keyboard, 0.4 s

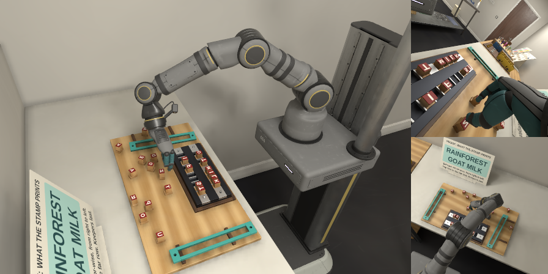R -85 673 689, 1 100 0, 42 0 -91, 16, tips 13 19 105, 13 59 105, 6 37 62. Base. Camera 754, 3 63 77, 100 -5 0

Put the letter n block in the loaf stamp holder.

> a11 f6 w2 e7
